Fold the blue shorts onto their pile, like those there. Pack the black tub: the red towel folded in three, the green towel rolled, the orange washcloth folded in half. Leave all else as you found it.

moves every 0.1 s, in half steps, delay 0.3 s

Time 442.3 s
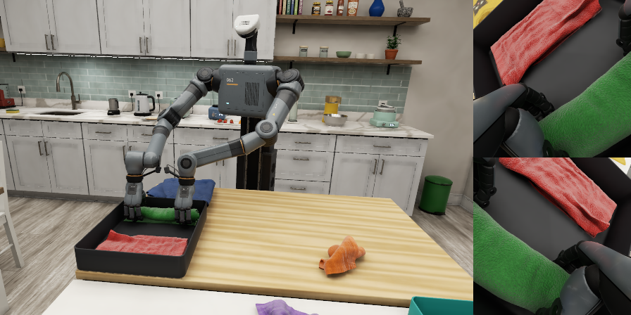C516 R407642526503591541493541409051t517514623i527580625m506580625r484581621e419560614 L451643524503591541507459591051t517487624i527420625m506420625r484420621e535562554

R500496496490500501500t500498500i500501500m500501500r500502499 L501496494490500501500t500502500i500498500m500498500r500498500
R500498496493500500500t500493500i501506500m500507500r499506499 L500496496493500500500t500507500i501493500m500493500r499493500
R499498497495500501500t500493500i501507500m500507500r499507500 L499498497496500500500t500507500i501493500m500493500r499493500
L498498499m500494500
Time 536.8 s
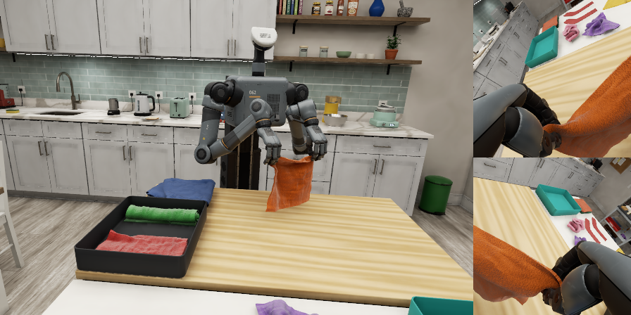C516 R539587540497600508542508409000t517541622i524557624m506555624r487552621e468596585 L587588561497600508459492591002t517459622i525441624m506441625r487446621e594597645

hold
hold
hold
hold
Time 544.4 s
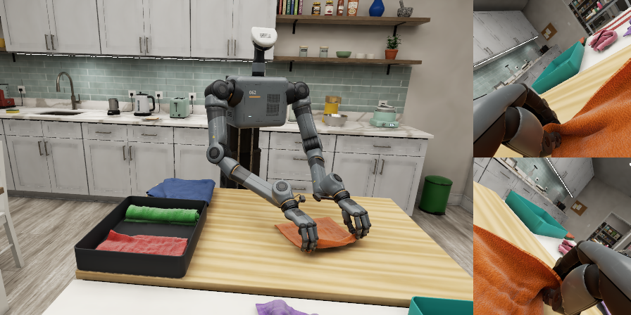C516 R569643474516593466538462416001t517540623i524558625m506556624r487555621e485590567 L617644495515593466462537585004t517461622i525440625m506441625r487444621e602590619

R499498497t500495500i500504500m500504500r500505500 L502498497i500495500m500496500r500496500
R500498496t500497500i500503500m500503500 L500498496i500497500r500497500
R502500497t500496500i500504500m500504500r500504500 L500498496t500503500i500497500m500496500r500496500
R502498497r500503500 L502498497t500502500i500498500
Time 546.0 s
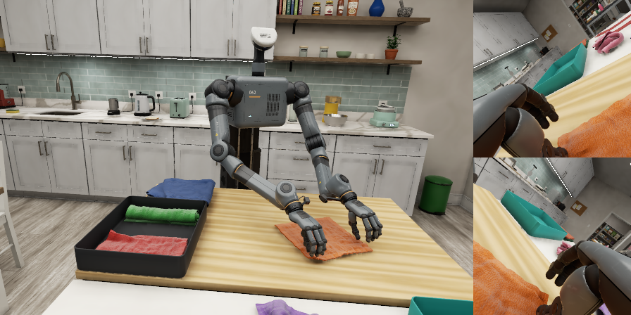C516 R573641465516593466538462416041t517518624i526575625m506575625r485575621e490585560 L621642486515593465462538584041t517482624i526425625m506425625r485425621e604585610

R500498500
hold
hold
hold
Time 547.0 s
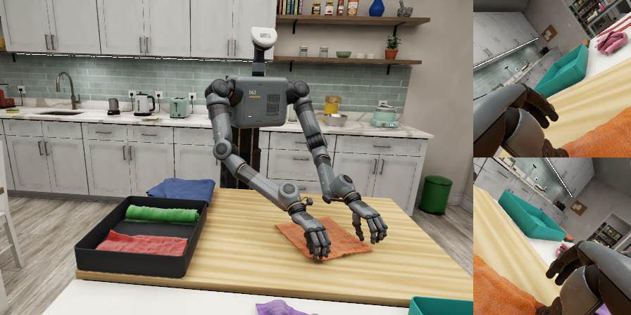C516 R574640462516593466538462416043t517518624i526576625m506576625r485576621e493584558 L622641484515593465462538584042t517483624i526424625m506424625r485424621e603584608

R497468501505500503500t500498500i500501500m500502500r500502500 L500468504506498501500t500502500i500498500m500498500r500498500
R495454504507500504500 L498454508508500502500
R492448509509500505500i500502500r500502500 L496452514511500504500i500498500m500498500r500498500
R493450517510500506500 L494452518513498505500
R491456520512500507500t500499500m500501500 L492456521513498505500t500501500e525496512
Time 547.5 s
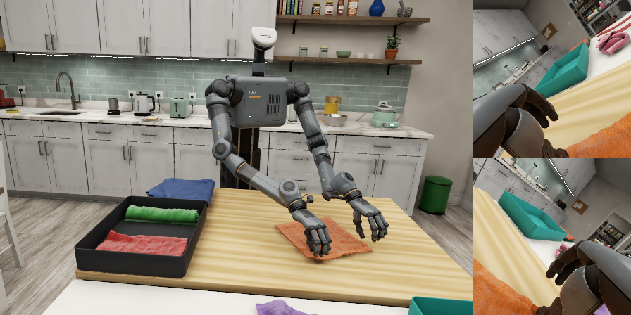C516 R573636463514594468539465415044t517516624i526577625m506577625r485577621e490584557 L622637485514594468461535585044t516484624i526423625m506423625r485423621e606584609

R489460526513500505500e476496490 L489460526513500505500e525496517
R486464531513500505500t500499500i500501500r500501500 L489466535513500505500t500501500i500499500m500499500r500499500
R483470541515500506500 L486472543513500505500
R480476546515500506500t500499500r500501500 L483476548515500506500t500501500
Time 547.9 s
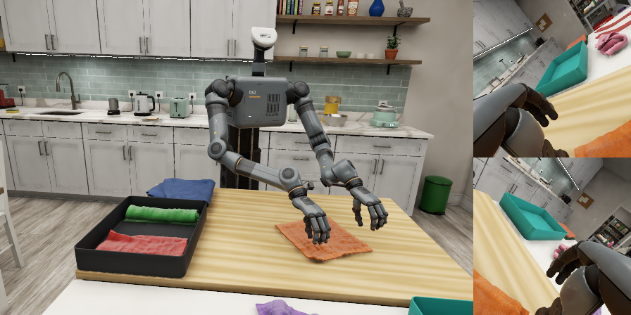C516 R571626467511596476540473412047t516515624i526578625m506579625r485578621e485584556 L621627489511596476460526588047t516485624i526422625m506422625r485422621e611583612

R479480552514500508500 L482480554515500506500
R477486556514500508500t500499500i500501500m500501500r500501500 L480486558515500506500i500499500m500499500r500499500
R479490555515500506500 L479492555515500506500
R480494551513500505500 L481496552513500505500
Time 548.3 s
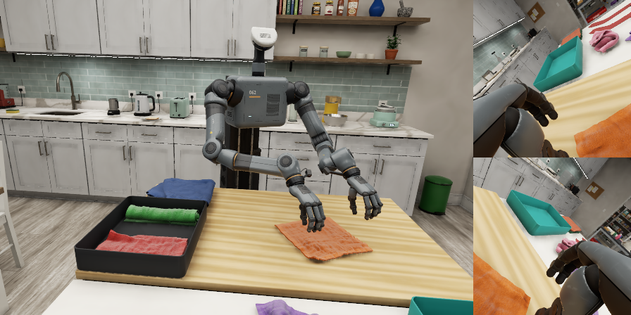C516 R567620476506599486541484410048t516515624i526579625m506579625r485579621e479585557 L618621499507599486459516590048t516485624i526421625m506421625r485421621e613585618

R484498539511500504500 L486500543511500504500
R488500528507500504500 L490500529507500504500e507502516
R495500516 L495500513503500502500
R499502506502500501500
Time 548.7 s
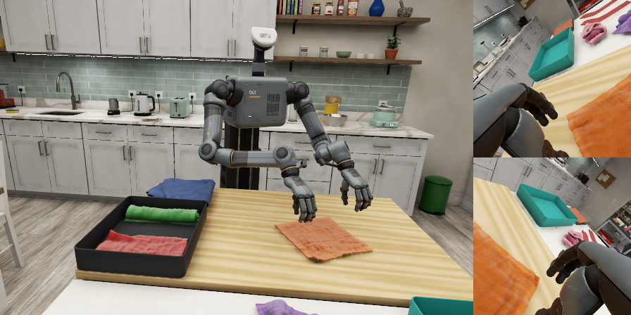C516 R563618488502600495541495409049t516514624i527580625m506580625r484580621e476587561 L614620511503600495459506591049t516486624i527420625m506420625r484420621e614587624

L500500500
hold
R500502500 L500502500
R502514501 L498514499
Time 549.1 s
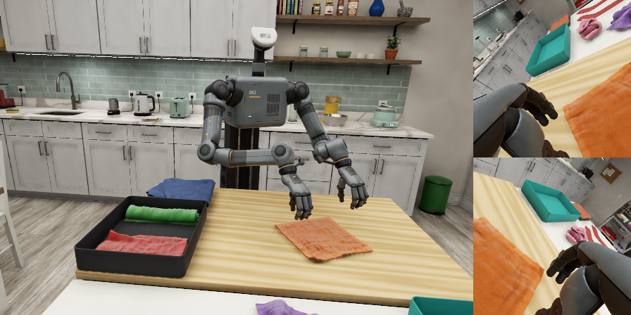C516 R561618491501600497541497409049t516514624i527580625m506580625r484580621e475587562 L613620514501600498459503591049t516486624i527420625m506420625r484420621e615587625

R502528504500502500500 L498526496500502500500m500501500
R502540504500504500500 L498540496500504500500
R502548504500504500500i500499500m500499500r500499500 L497550494500504500500i500501500r500501500
R503552506500504500500e504504509 L497554494500504500500
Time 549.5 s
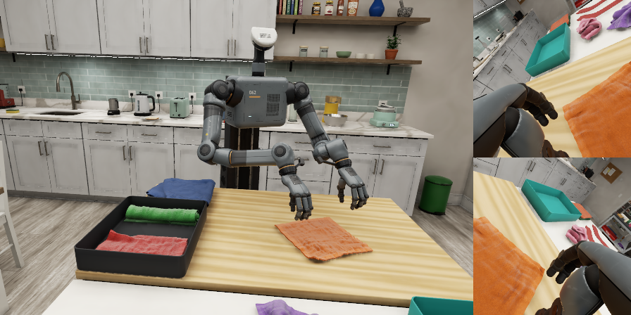C516 R562620491501600498541497409049t516514624i527580625m506580625r484580621e475588563 L612622514501600498459503591049t516486624i527420625m506420625r484420621e614587625

R505554507500504500500t501501500e504504509 L497552494500504500500
R503554506500504500500i500499500 L497552494500504500500t501499500i500501500m500501500
R503552506500504500500m500499500r500499500 L495552493500504500500r500501500
R504546505500504500500t500501500 L497548494500504500500
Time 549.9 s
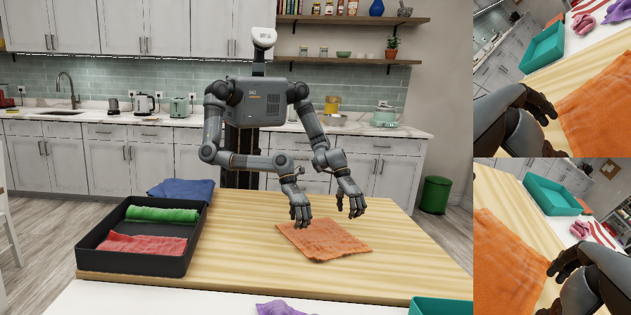C516 R562629492501600498539498408049t516514624i526579625m506579625r485579621e476589564 L612631512501600498461502592049t516486624i526421625m506421625r485421621e613588625

R502540504500504500500 L498540496499504502500
R501530503 L498530496
R501520503498502499500 L498520499500502500500
R501510503 L498510499
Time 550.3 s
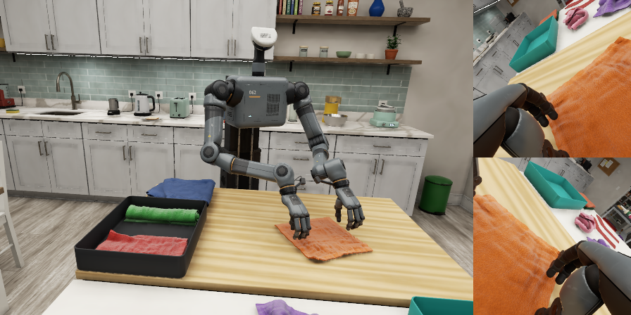C516 R563640493500600498536498407047t517515624i526578625m506578625r485579621e478590566 L611642511501600498464502593047t517485624i526422625m506422625r485421621e611588624

hold
hold
R500500500
hold
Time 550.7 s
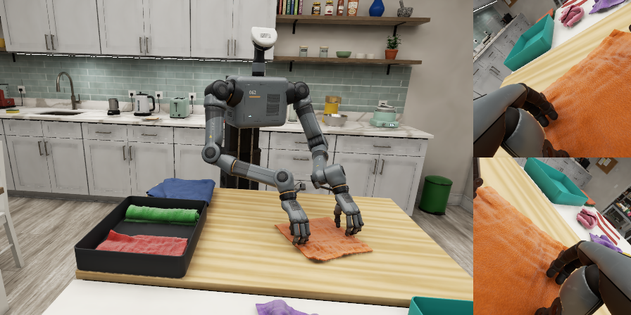C516 R563645493501600497534497406047t517515624i526578625m506578625r485578621e479591568 L611647511501600498466502594047t517485624i526422625m506422625r485422621e610588623

R500502500 L502502501
R500504500 L502504501
R500506500 L500506500
R500506500 L500506500
R500506500 L500506500
R500506500 L500506500
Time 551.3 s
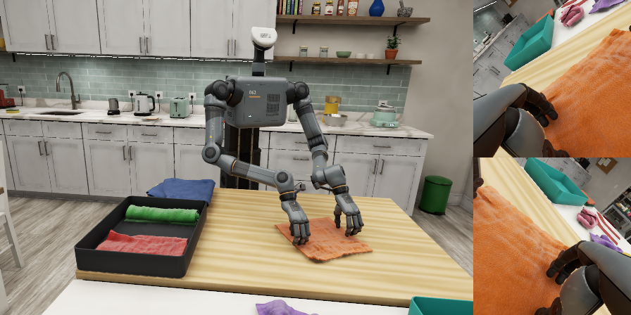C516 R563646493501600497534497406047t517515624i526578625m506578625r485578621e479591568 L611647511501600498465502594047t517485624i526422625m506422625r485422621e609588623

R500506500 L498506499
R500506500 L498506499
L501506498
R500508500t500502500i500498500m500498500r500498500 L501506498t500498500i500502500m500502500r500502500
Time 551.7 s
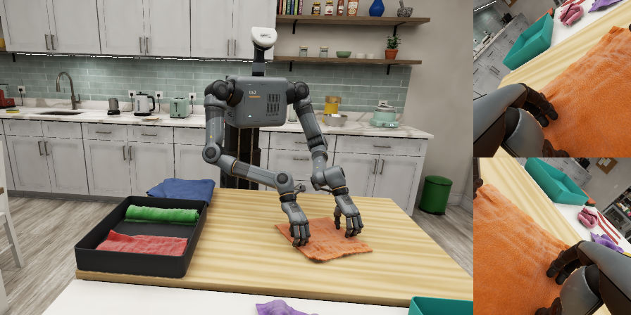C516 R564647493501600497534497406047t517515624i526578625m506578625r485578621e480591568 L611649511501600498465502594047t517485624i526422625m506422625r485422621e609588623

Rt500506500i500496500r501494500 L500508500t500493499i500504499m500502499r501506500
Rt501513498i499493499m500496499 Lt501486498i499507499m500504499
R498506499t502519497i499490499m500494499r500495500 Lt501481497i499509499m500505499r500505500
Ri499491499m500494499r500496500 Lt501484497i499508499m500505499r500503500
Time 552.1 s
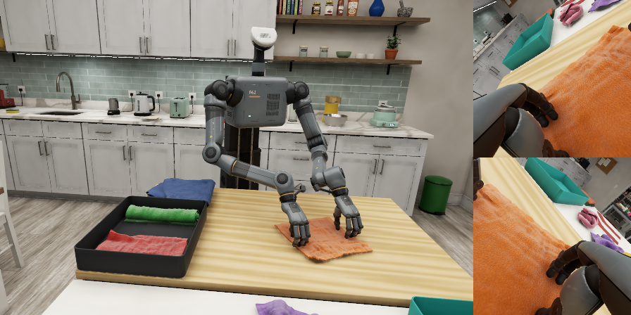C516 R564647493501600497535497406045t516516624i526577625m506577625r485576621e480591568 L611649510501600498466502594045t517484624i526423625m506423625r485424621e609588623

R498506499t501508499m500495499r500495500 Lt501491498i500506499m500505499r500504500
Rt500501501m500496500r501494500 L502506501t500499500i500503500m500504500r500505500
R497506501t499497501i500499500 Lt500504502i500501501r500505500
Rt499496501r500496500 L499506502t499505502i500500501r500504500
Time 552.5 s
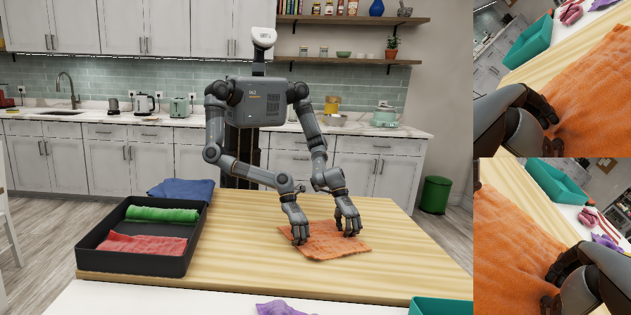C516 R564647493501600497535497406020t518533621i525567624m506571623r485570621e480591568 L611650510501600498466502594019t518466621i525432623m506429623r485429621e609589623

R497508501t499495501m500498500r500497500 Lt499505502m500501501r500503500
Ri500501501m500499501 Lm500501501r500503500
Rt499496502 L501508503t500504501m500501501
Rt499496501
Rt500495501i500502500m500501500r500502500 Lt500505501i500498500r500498500
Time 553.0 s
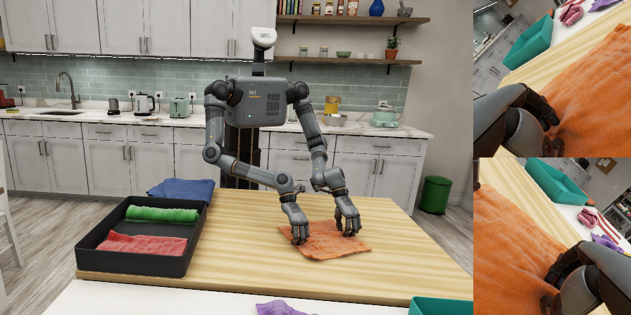C516 R564647493501600497535497406020t517531622i525566624m506568624r486563621e480591568 L611649510501600497465503594021t517469622i525433624m506431624r486436621e609589623

Rt500493501i500504500m500503500r499506500 Lt500507501i500496500m500498500r499494500
Rt500492501i501506500m500504500r499509500 Lt499508501i500495501m500496500r499491500
Rt500492501m500505501 Lt499508501i500495501
Rt499492501i500504501 Lt499508501m500496501
Rt499492501i500503501m500503501 Lt500508501i500497500m500497501
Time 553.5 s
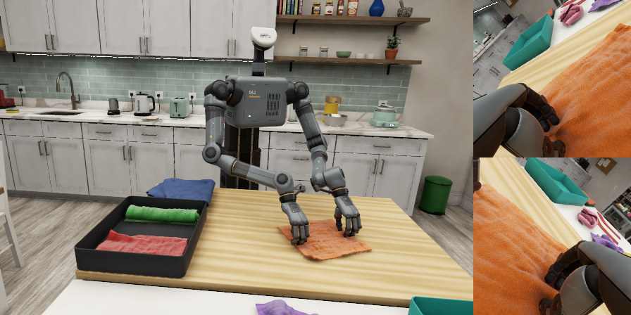C516 R564647493501600497535497406024t517528623i525568624m506569624r486567621e480591568 L611649510501600497466503594025t517472623i526431624m506431624r486433621e609589623

Rt499492501m500503500 Lt500507501
R498508499t500497501i500500499m500501500r500498500 L502508501t500503500i500501500m500501500r500502500
Rt500504500i500497500m500498500r501494500 Lt500496500i500503500r501506500
Rt501510498i500494499m500496499 Lt501490498i500506499m500503499
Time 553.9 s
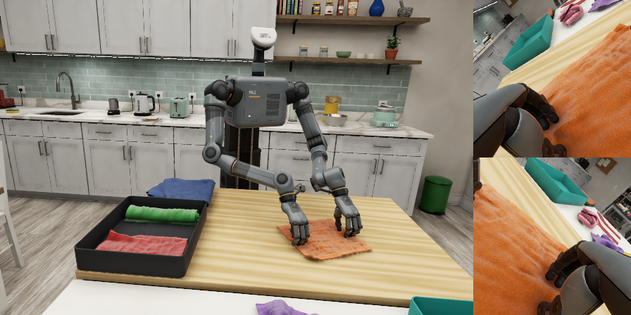C516 R564647493501600497535497406034t517522623i526573625m506572625r485573621e480591568 L611649510501600498466503594034t517477623i526428625m506428625r485428621e609588623

Rt501516497i499492499m500495499 Lt501484497i499508498m500504499
Rt501517496i499491498m500495499r500498500 Lt502484496i499508498m500504499
Rt501512497i499493498m500496499r500498500 Lt501488497i499507499m500504500r500502500
Rt501505499i500496499m500497500r500497500 Lt501494499m500503500r500502500
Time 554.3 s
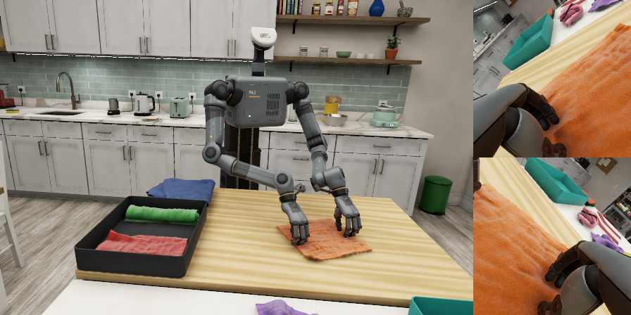C516 R564647493501600497535497406022t517530622i525568624m506569624r486567621e480591568 L611650510501600498466502594022t517470622i525433624m506430624r486433621e609589623

R499506502t500498501i500499500r500497500 L499506502t500500501i500502500r500503500
Rt499495502i500501501r500497500 Lt499503501r500503500
R499508502t499494502m500500501 L499508502t499504502i500500501m500501501r500503500
Rt499494502i500501501r500498500 Lt499505502i500499501
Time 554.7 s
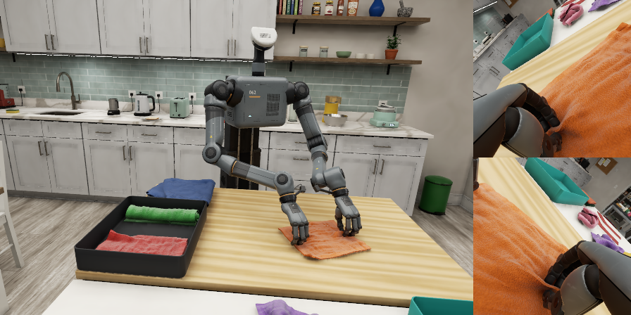C516 R564647493501600497535497406008t518540620i525563623m506566623r486564621e480591568 L611650510501600498466503594009t518461620i525437623m506434623r486435621e609589623

Rr500498500 Lt499505502m500500501
Rt500495502i500502501 Lr500501500
Rt500495501r500501500 Lt500504501i500498500r500499500
Rt500494502i500501501m500499501r500504500 Lt500505501m500501500r500498500
Rt500493502i500501501 Lt500506502i500498501r500497500
Rt500496501i500499500m500498500r500501500 Lt500503501i500500501r500499500
R497510501t500501500m500499500r500495500 Lt500499500i500499500r500502500
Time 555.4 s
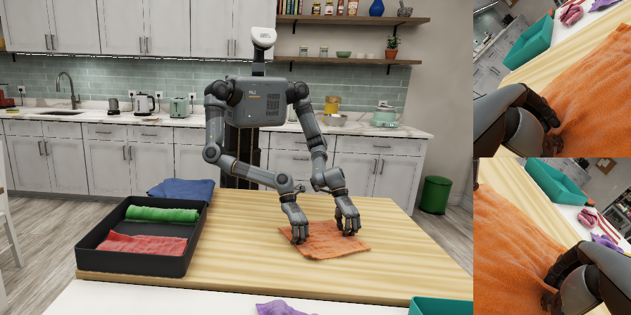C516 R564647493501600497535497406014t517534622i525564624m506565624r486561621e480591568 L611650510501600497466503594014t517465622i525437624m506434624r486438621e609589623

R497508501t500508498i500495499m500498499 Lt501492498i500503499m500502500r500504500
Rt501512497i499493498m500497499 L501508503t501486496i499507498m500504499
Rt501512496i499493498m500496499r500498500 Lt501486496m500504499
R498508499t501511496i499493498m500496499 Lt501489496i499507498m500504499
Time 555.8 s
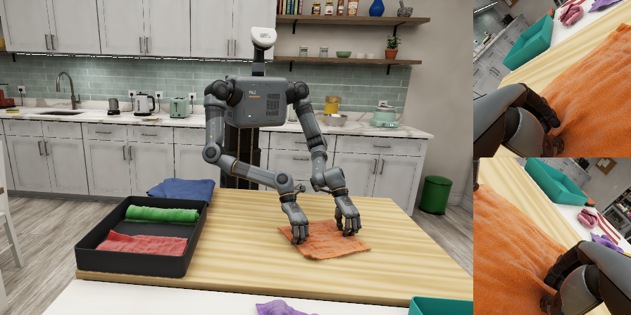C516 R564647493501600497535497406014t517533623i525563624m506564624r486561621e480591568 L611649510501600497466503594014t517466623i525436624m506435624r486438621e609589623

Rt501510497i499493498r500499500 L502508501m500504499r500501500
Rr500499500 Lt501491497i499507498
Rt502510497i499492498m500496499r500499500 Lr500501500
R498510499i499491497r500498500 Lr500501500
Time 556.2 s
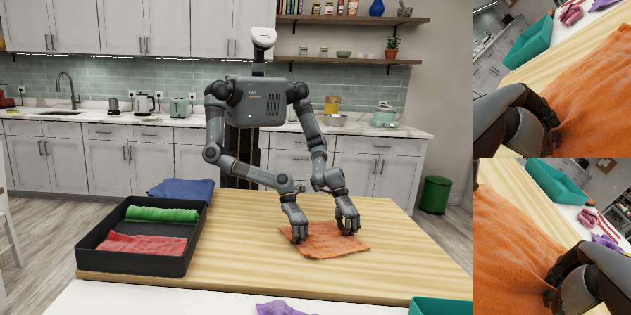C516 R564647493501600497535497406004t517541621i525560624m506562624r486558621e480591568 L611650510501600497466503594004t518458621i525439624m506438624r486441621e609589623

Rt502510496m500495499 Lt501491496m500504499r500501500
Rt502511496 Li499508498
R498508499 Lr500501500
hold
Ri499491497r500499500 Lm500504499
L501510503t501490497
hold
Lm500504499
Lt501490496i499508497r500501500
Lm500505498
Lt501489496
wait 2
R497500501 L502498501
R498490499 L502488501
R498480499502502501500 L500474500
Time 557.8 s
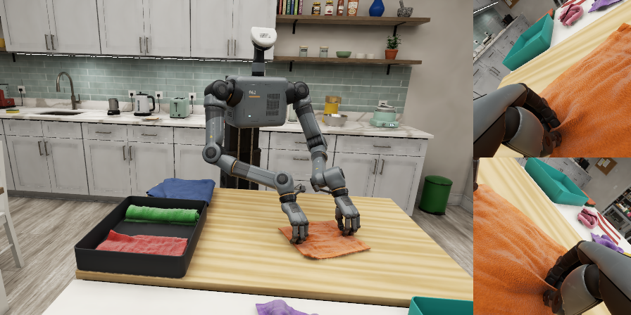C516 R564647493501600497535497406003t517541621i525560624m506561624r487555621e480591568 L611649510501600497466503594003t518458621i525439624m506438624r487443621e609589623

R500468500m500496498 L500462500
R500460500502500501500 L499458502
R500458500 L499460502
R501460498 L500460500
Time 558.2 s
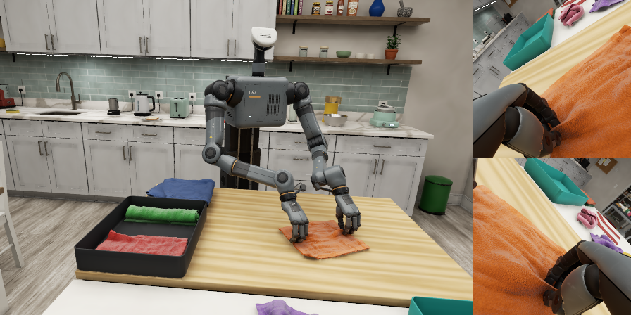C516 R564644493501600498534498406003t517541621i525560624m506560624r487555621e479591568 L611646510501600498465502594002t518457621i525439624m506439624r487443621e610588623

R501460498 L501458498
R501458498 L500458500
R500458500 L499460502
R500458500 L500460500
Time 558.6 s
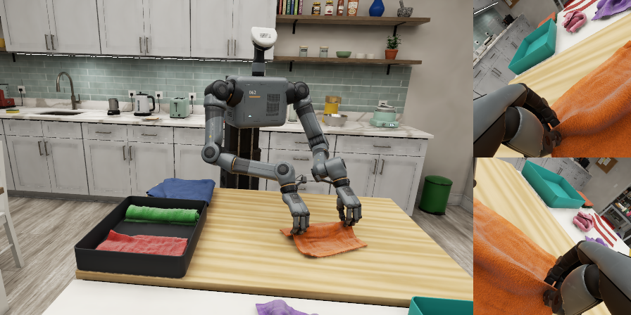C516 R563636493500600498534498406003t517541621i525560624m506560624r487555621e479590567 L611637510501600498465502594002t518457621i525439624m506439624r487443621e611588624

R500460500 L500460500
R501460498 L500460500
R501460498 L500460500e513492494
R500460500e498492487 L498458499
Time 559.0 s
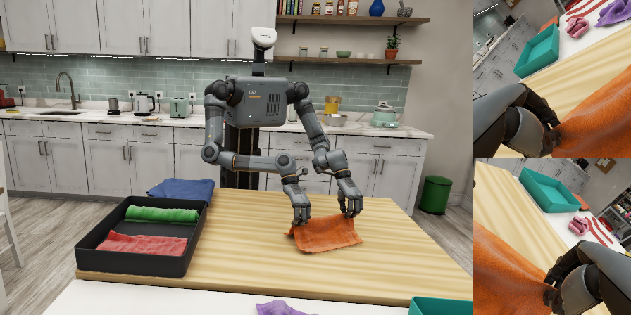C516 R564627493500600498534498406003t517541621i525560624m506560624r487555621e479589565 L611628510501600498466502594002t518457621i525439624m506439624r487443621e613587623

R500460500 L500460500
R500458500 L500460500
R500460500 L500460500
R502464501 L500464500
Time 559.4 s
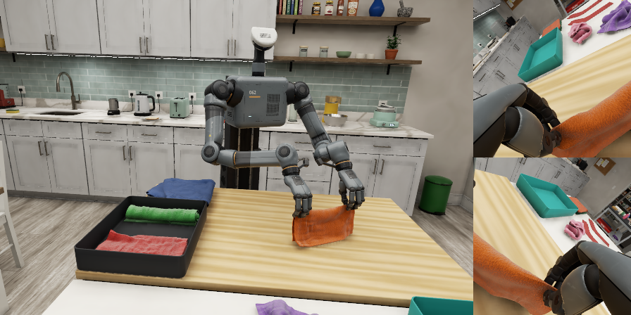C516 R564618493500600498534498406003t517541621i525560624m506560624r487555621e479588563 L611619510501600498466502594002t518457621i525439624m506439624r487443621e615585622

R501470498 L500468500
R501476498 L500476500
R500482500 L500482500
hold
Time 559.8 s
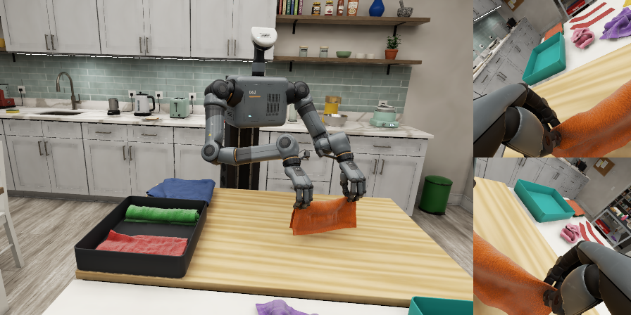C516 R564611493500600498534498406003t517541621i525560624m506560624r487555621e480587562 L611612510501600498466502594002t518457621i525439624m506439624r487443621e616584621

hold
R500500500
hold
hold
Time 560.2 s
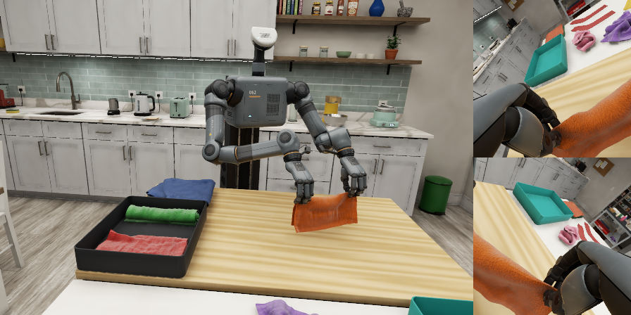C516 R564607493500600498534498406003t517541621i525560624m506560624r487555621e480587561 L611608510501600498466502594002t518457621i525439624m506439624r487443621e616584620

hold
hold
hold
hold
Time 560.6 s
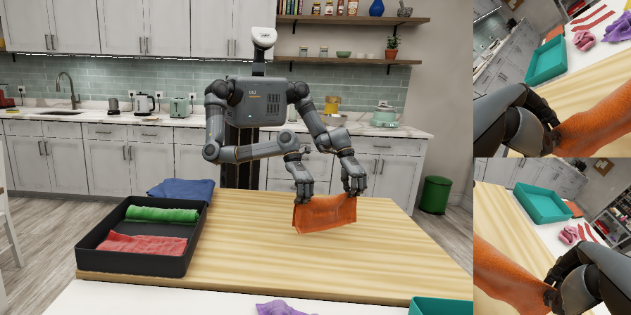C516 R564607493500600498534498406003t517541621i525560624m506560624r487555621e480587561 L611608510501600498466502594002t518457621i525439624m506439624r487443621e616584620

hold
hold
hold
hold
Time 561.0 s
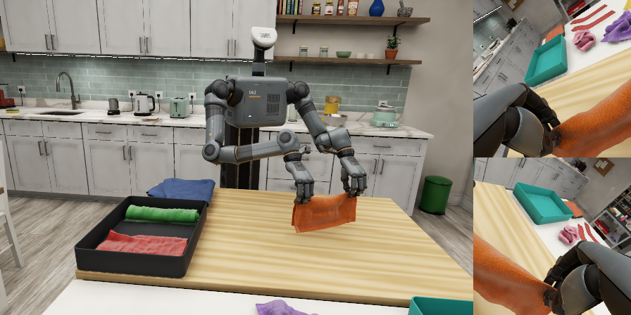C516 R564607493500600498534498406003t517541621i525560624m506560624r487555621e480587561 L611608510501600498466502594002t518457621i525439624m506439624r487443621e616584620

hold
hold
hold
hold
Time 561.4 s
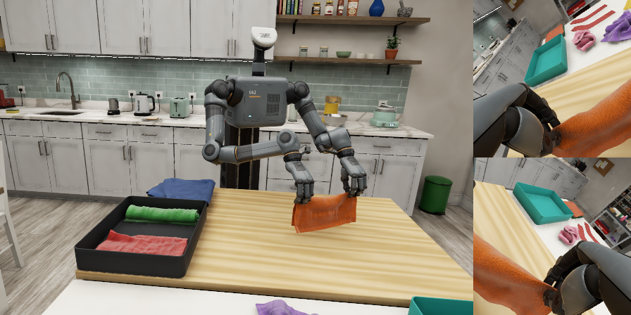C516 R564607493500600498534498406003t517541621i525560624m506560624r487555621e480587561 L611608510501600498466502594002t518457621i525439624m506439624r487443621e616584620

hold
hold
hold
hold
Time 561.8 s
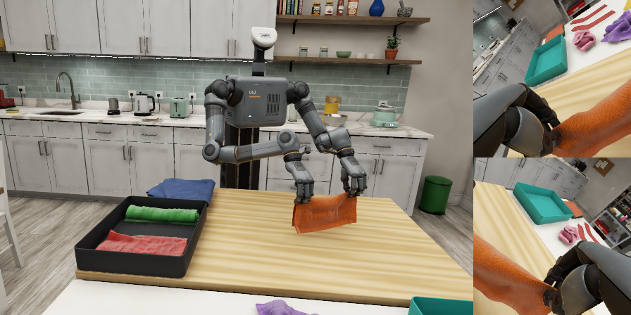C516 R564607493500600498534498406003t517541621i525560624m506560624r487555621e480587561 L611608510501600498466502594002t518457621i525439624m506439624r487443621e616584620

hold
hold
hold
hold
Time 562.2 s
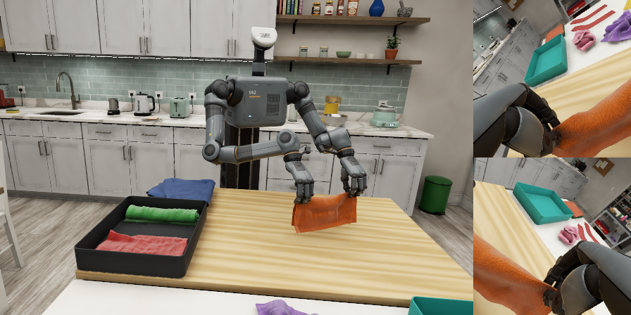C516 R564607493500600498534498406003t517541621i525560624m506560624r487555621e480587561 L611608510501600498466502594002t518457621i525439624m506439624r487443621e616584620

hold
hold
hold
hold
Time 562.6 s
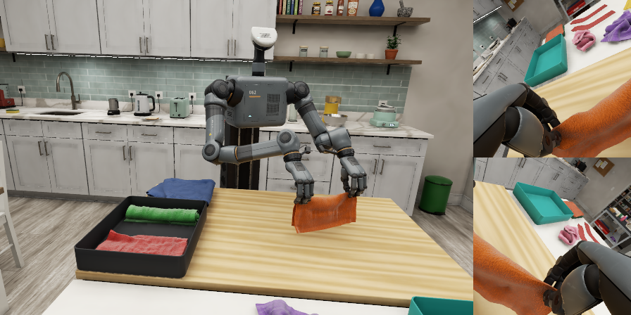C516 R564607493500600498534498406003t517541621i525560624m506560624r487555621e480587561 L611608510501600498466502594002t518457621i525439624m506439624r487443621e616584620

hold
hold
hold
R494492490500496500500 L490492497500496500500
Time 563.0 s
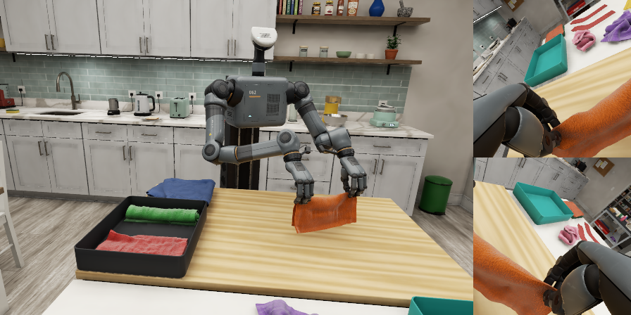C516 R564607493500600498534498406003t517541621i525560624m506560624r487555621e480587561 L611608510501600498466502594002t518457621i525439624m506439624r487443621e616584620

R490486478498490499500 L481484493500490500500
R485480466499486497500 L470478487498486499500
R480476458499484497500 L465476484498484499500
R479472457498482499500 L462474482498482499500
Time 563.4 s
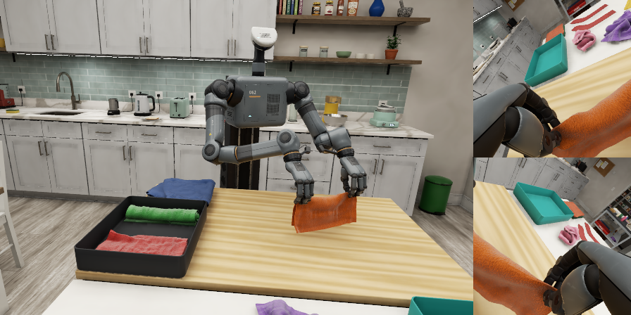C516 R563606491500600498536498407003t517541621i525560624m506560624r487555621e479586560 L610607510501600498464502593002t518457621i525439624m506439624r487443621e615584618

R480472458498480499500 L462474485498482499500t501490496
R480472458498482499500i499490497 L462472485498482499500
R480474458498482499500 L464474486498482499500
R481474457499482497500 L463472483498482499500e478488462
